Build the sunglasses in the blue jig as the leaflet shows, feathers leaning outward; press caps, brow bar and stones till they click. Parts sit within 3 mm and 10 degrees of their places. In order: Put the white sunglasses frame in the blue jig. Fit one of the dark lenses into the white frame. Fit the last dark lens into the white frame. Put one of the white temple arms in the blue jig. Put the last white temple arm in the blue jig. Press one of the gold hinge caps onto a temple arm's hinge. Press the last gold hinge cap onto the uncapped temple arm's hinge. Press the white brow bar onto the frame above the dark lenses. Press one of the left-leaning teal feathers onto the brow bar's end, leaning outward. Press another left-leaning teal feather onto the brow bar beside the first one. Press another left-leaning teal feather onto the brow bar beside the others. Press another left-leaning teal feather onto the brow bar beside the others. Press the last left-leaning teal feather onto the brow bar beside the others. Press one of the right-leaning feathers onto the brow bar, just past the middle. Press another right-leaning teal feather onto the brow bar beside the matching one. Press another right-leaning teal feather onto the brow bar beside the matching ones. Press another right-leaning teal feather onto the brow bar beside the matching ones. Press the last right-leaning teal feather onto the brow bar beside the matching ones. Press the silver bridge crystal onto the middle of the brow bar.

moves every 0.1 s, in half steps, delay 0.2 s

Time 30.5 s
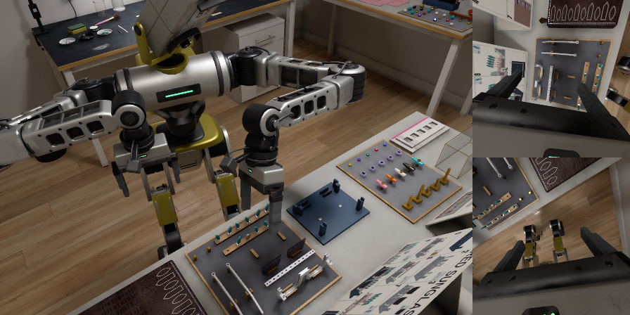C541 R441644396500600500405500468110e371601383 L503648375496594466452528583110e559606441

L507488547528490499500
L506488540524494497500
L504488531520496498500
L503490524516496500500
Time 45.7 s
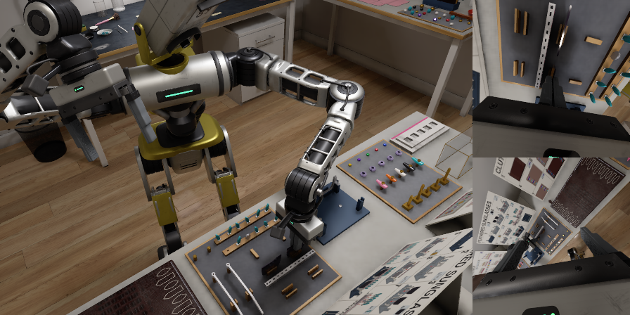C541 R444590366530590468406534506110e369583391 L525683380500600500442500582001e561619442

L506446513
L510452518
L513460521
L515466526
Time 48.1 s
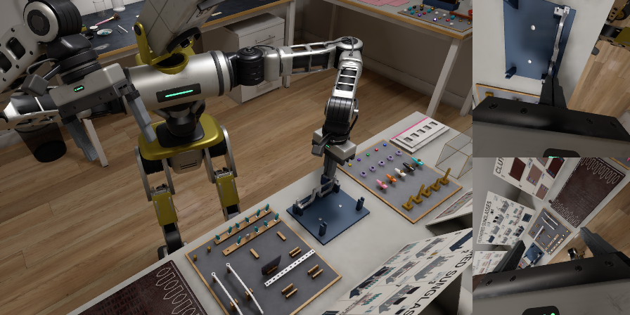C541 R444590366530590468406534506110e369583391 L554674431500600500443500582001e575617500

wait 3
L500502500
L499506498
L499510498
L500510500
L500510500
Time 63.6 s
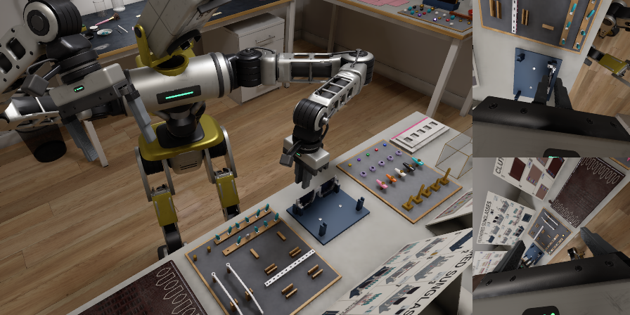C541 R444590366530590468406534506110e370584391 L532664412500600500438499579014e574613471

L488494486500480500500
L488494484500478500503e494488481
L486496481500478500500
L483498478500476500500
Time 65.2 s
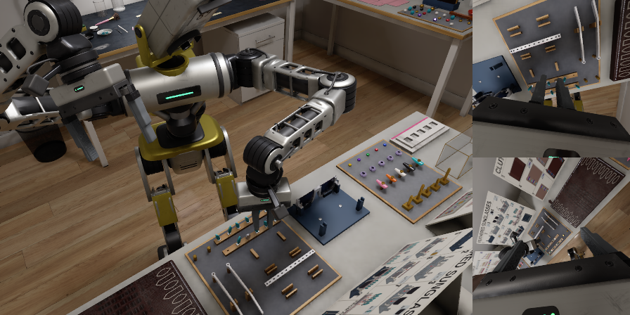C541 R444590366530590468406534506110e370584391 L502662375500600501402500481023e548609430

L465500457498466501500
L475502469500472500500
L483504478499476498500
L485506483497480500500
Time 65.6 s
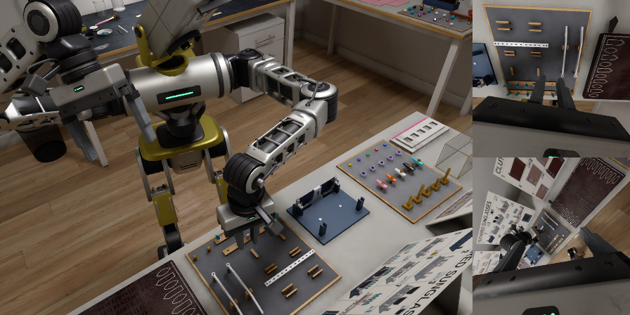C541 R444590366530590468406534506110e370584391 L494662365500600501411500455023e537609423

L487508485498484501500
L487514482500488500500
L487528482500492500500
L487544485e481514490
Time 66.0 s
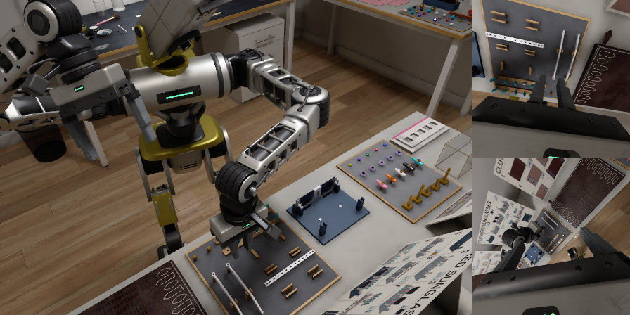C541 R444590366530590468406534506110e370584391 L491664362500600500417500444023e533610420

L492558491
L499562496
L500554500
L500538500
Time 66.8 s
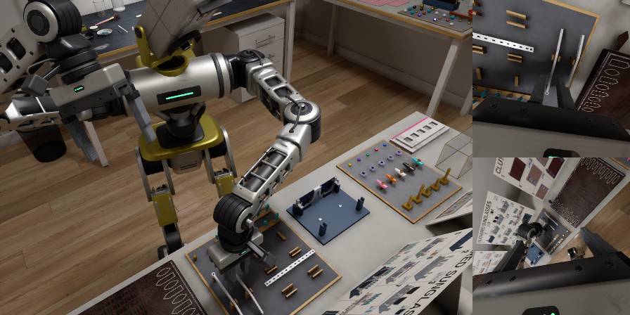C541 R444590366530590468406534506110e370584391 L489681360500600500418500442023e530618419

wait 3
L500516500500500500497
L499530498
L499532498499500498494
L500524500e496504498
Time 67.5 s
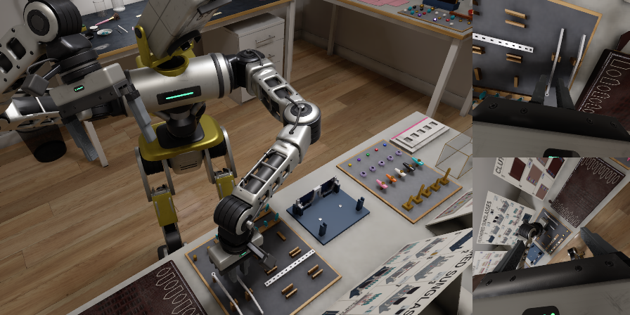C541 R444590366530590468406534506110e370584391 L489685359500600500418500442020e530620418

L500514500
hold
hold
L501500502500502500486
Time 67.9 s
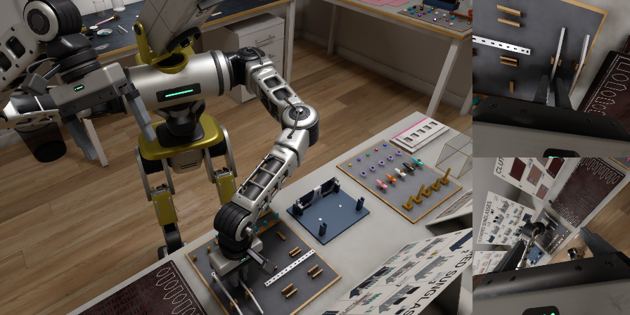C541 R444590366530590468406534506110e369583391 L489688359500600500418500442014e529621418

hold
hold
hold
hold
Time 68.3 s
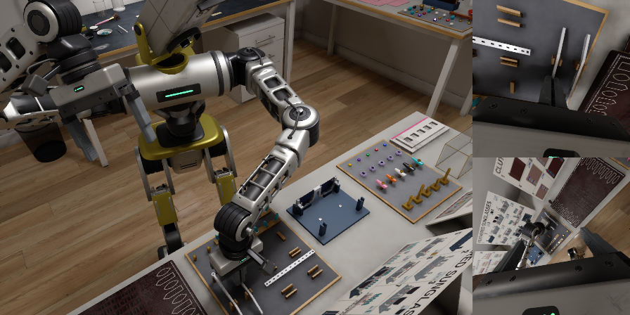C541 R444590366530590468406534506110e369583391 L489688359500600500418500443002e529621418

L500480500
L500458500
L503446503
L505444506
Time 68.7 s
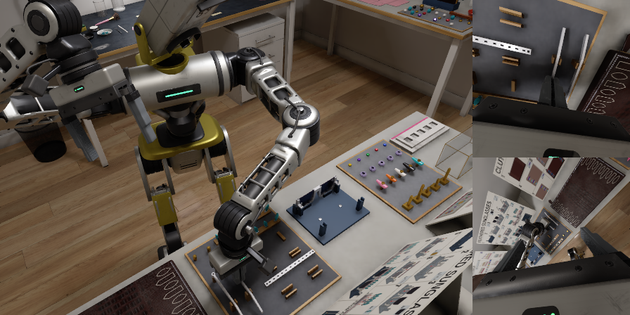C541 R444590366530590468406534506110e369583391 L489684359500600500418500443002e530619419

L509446508
L515450511
L519456515
L523462517
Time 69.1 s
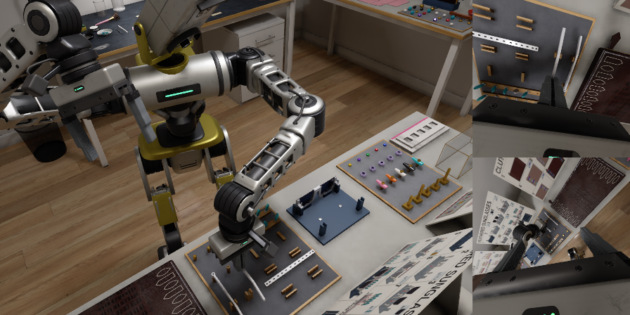C541 R444590366531590468406534506110e369583391 L491672361500600499418500443002e533613420

L527468522e530474519
L531474526
L536480529
L542484532
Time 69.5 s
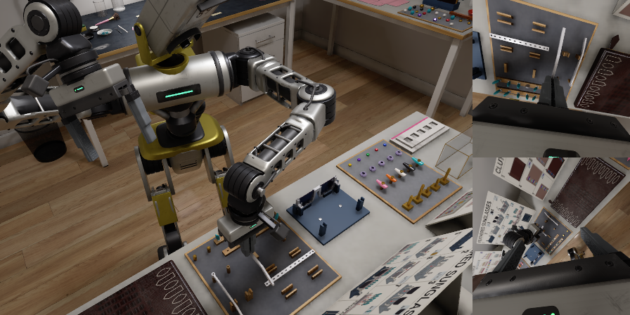C541 R444590366531590468406534506110e369583391 L497665366500600499418500443002e540609424

L549490537
L555496545
L570498556
L585500566
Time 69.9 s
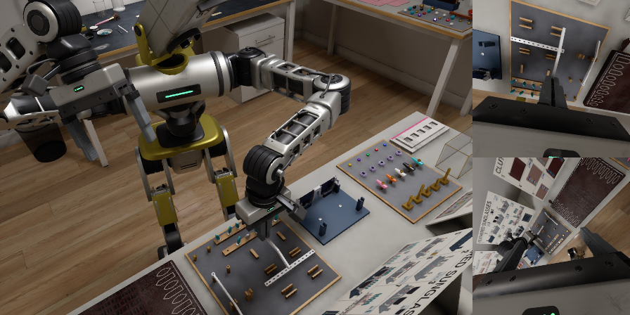C541 R444590366531590468406534506110e369583391 L508662374500600499418500443002e551608432

L593500575e571498590
L597500580
L598500579
L600500577
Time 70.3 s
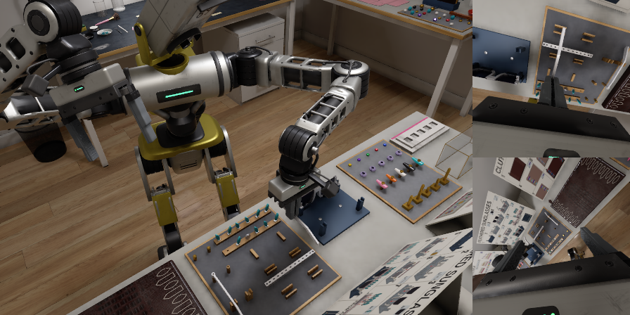C541 R444590366531590468406534506110e369583391 L528662390500600499418500443002e566608452

L598500579
L597500580
L593500575
L586502568
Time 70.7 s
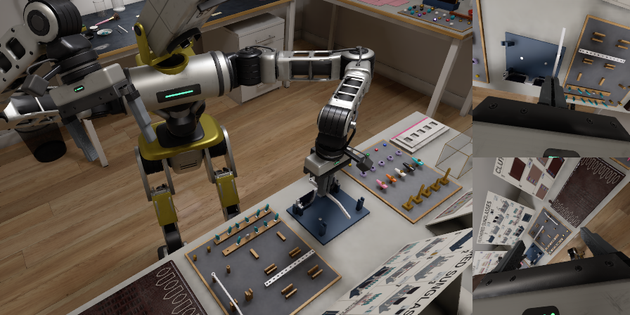C541 R444590366531590468406534506110e369583391 L549662408500600499418500443002e575612476

L570504556
L554508543
L539520529
L526534520
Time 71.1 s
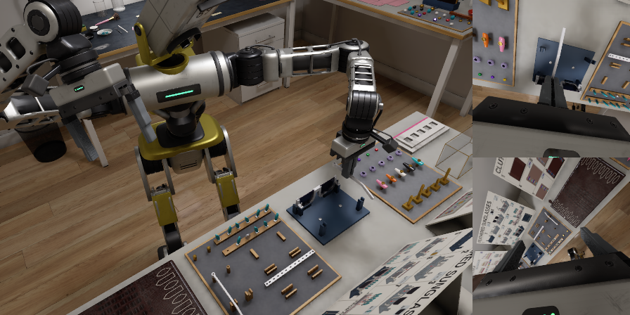C541 R444590366531590468406534506110e369583391 L565663420500600499418500443002e576614492

L515550511
L507558505
L501552502
L500538500
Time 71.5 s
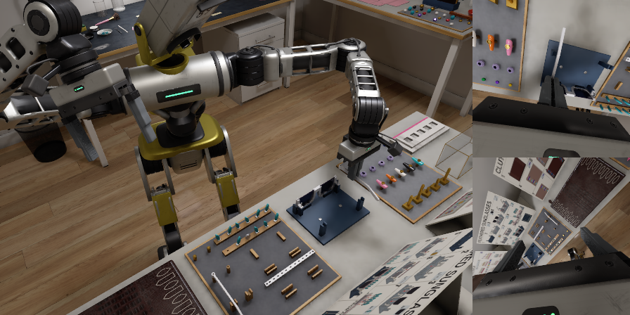C541 R444590366530590468406534506110e369583391 L569673423500600500418500443002e575616495

L499518498
hold
L498500501
hold
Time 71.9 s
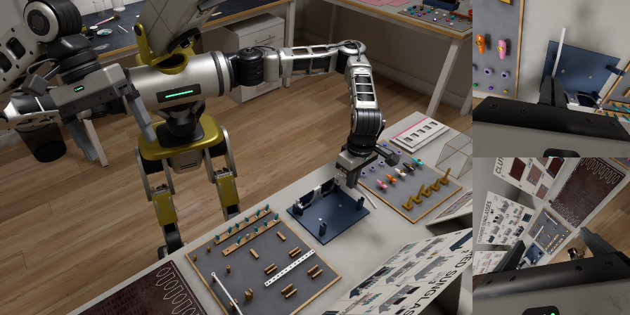C541 R444590366530590468406534506110e369583391 L569678423500600500418500443002e576617495

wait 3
L502502499
L502506499501498502500
L502510499
L502510499500500500500
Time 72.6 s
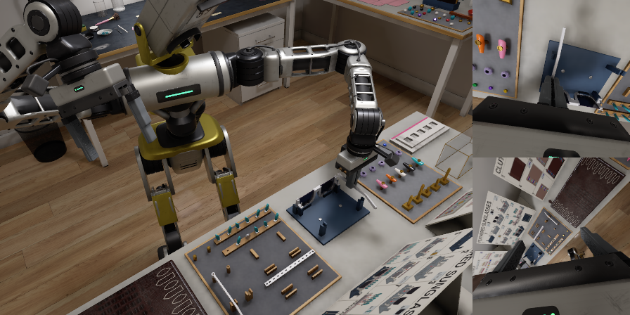C541 R444590366530590468406534506110e369583391 L569678423500600500418500443002e576617495

L500510500e501496502
L500510500e501496502
L500508500e503498500
L500510500
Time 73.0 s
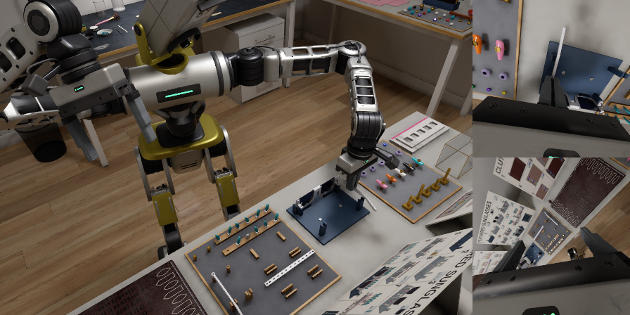C541 R444590366530590468406534506110e369583391 L569681423500600500418500443002e576617494

L500510500
L501510502
L500510500
L500510500
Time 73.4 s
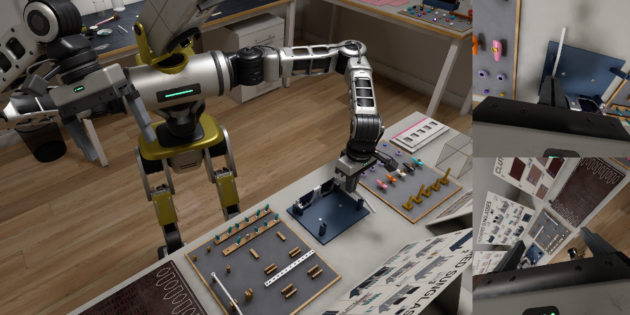C541 R444590366530590468406534506110e369583391 L569683423500600500418500443002e576617494

L500510500
L500510500
L500506500
hold
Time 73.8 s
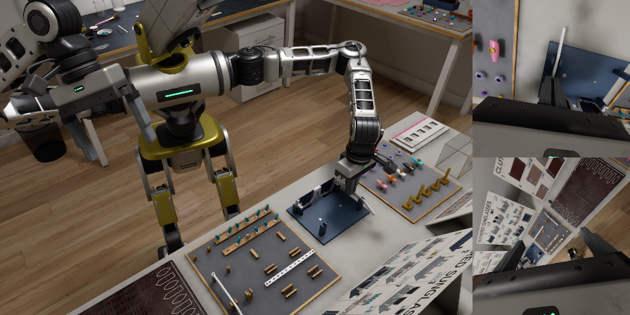C541 R444590366530590468406534506110e369583391 L569685423500600500418500443002e576617494

L500500500
hold
hold
hold
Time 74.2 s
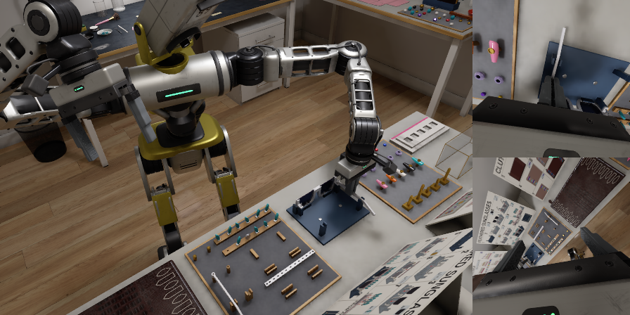C541 R444590366530590468406534506110e369583391 L569685423500600500418500443002e576617494

hold
hold
L500500500500500500511
L500498500
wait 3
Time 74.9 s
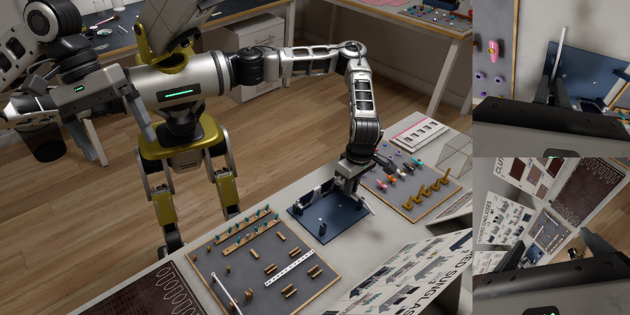C541 R444590366530590468406534506110e369583391 L569685423500600500418500443013e576617494

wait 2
L500482500
L500462500
L496448498
L493446495
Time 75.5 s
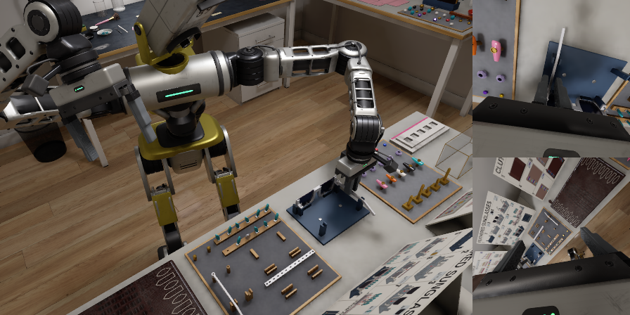C541 R444590366530590468406534506110e369583391 L569681423500600500418500443013e576617494

L489450491
L484454488
L477460483
L473468478
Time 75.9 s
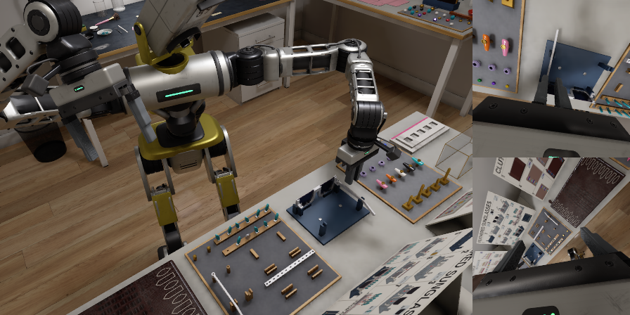C541 R444590366530590468406534506110e369583391 L567669421500600500418500443013e576615493

L469474474
L465480472500500500503
L459486469
L453492462
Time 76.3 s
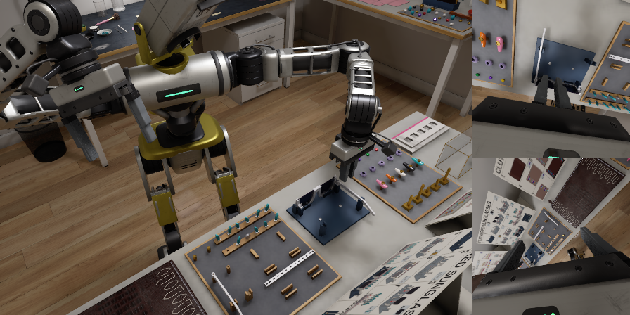C541 R444590366530590468406534506110e369583391 L560663416500600500418500443016e576614486

L441496451e492486433
L427500441e487484421
L415500434
L407500427500500500503
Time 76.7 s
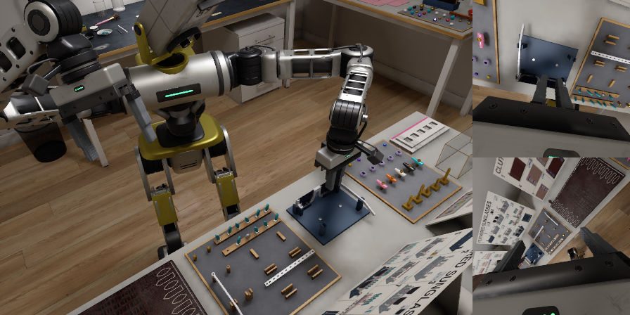C541 R444590366530590468406534506110e369583391 L547662405500600500418500443016e574611472

L403500423
L403500423
L401500424e441488405
L401500424
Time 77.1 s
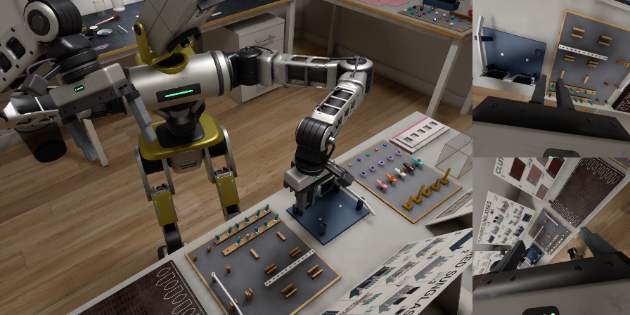C541 R444590366530590468406534506110e369583391 L526662389500600501418501443019e565610449

L403500423
L404500424498500501503
L407500425
L410500428
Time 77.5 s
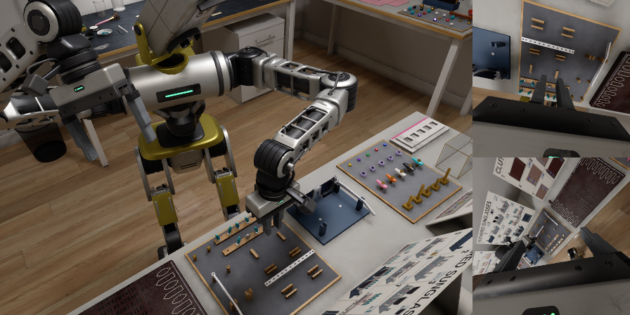C541 R444590366530590468406534506110e369583391 L504662372500600501418501442022e548609430

L422502438e408496450
L437504449
L454510460
L465520469
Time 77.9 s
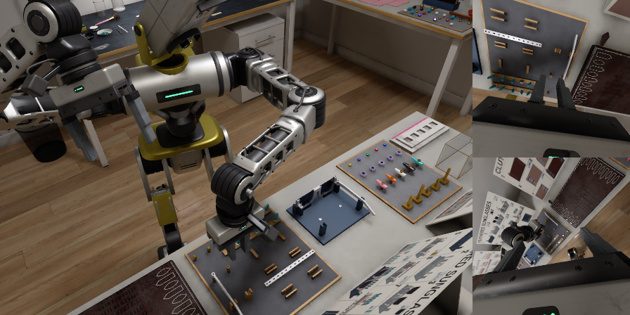C541 R444590366530590468406534506110e369583391 L487663359500600501418500442022e527609418

L476532479
L484544485
L492558491
L497564497
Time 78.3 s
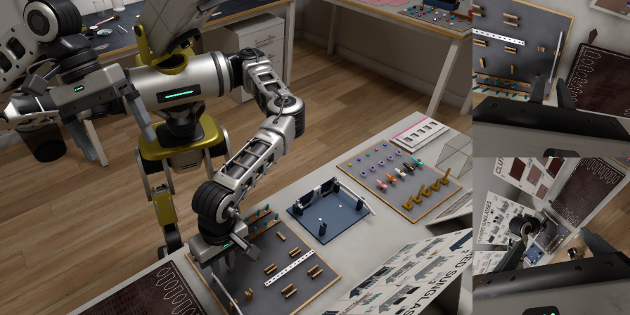C541 R444590366530590468406534506110e369583391 L481669354500600500418500442022e519614415

L500554500
L500536500
L500518500
hold
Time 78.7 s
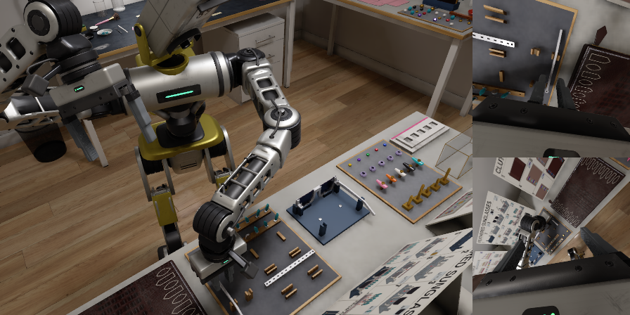C541 R444590366530590468406534506110e369583391 L480681353500600500418500443022e518620415

hold
hold
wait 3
L501514502500500500497
L501528502500500500491
